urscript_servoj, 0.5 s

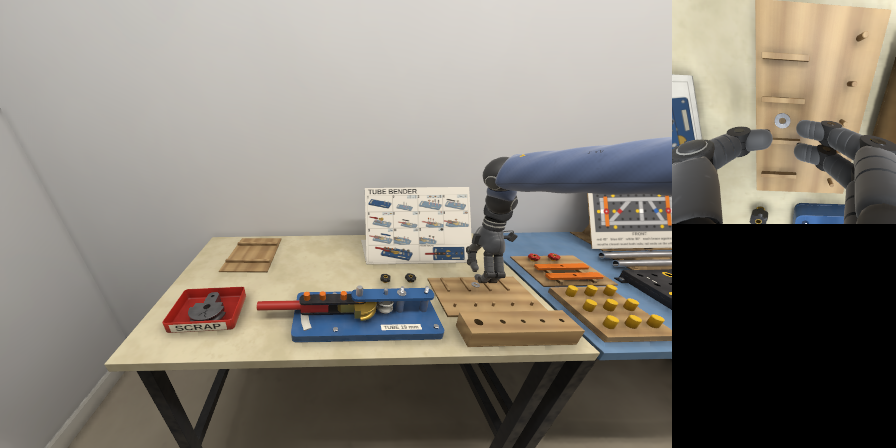R joints 114 27 -128 77 -69 27 -58, 925 -262 55, -1 1 -100, -96 -28 1, 26, tips 0 -25 158, 15 24 160, -15 23 160. Torso joints 588. Base. Camera 147 18 584, 86 24 -45, 26 -97 -1
servoj([1.9904, 0.4640, -2.2349, 1.3459, -1.1970, 0.4724, -1.0067])
rq_move(211)
set_thumb([0.000, -0.025, 0.158])
set_index([0.015, 0.024, 0.160])
set_middle([-0.015, 0.023, 0.160])
set_torso([0.588])
set_base([0.000, 0.000, 0.0000])

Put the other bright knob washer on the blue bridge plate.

servoj([1.9748, 0.4605, -2.2408, 1.3412, -1.1853, 0.4531, -1.0143])
rq_move(212)
set_thumb([0.000, -0.024, 0.159])
set_index([0.015, 0.023, 0.160])
set_base([0.000, 0.000, 0.0002])
